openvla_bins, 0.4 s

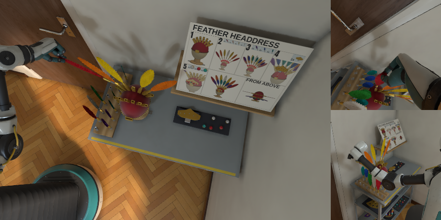R -408 -209 841, 38 28 88, 33 -93 15, 0, tips 16 37 124, 17 50 125, 6 45 62, -10 43 56, -22 41 51. Base. Camera 1171, 1 -28 -96

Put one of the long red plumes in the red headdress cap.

130 131 128 125 128 131 0 128 128 128 127 129 129 128 128 128 128 128 128 128 128 128 128 128 128
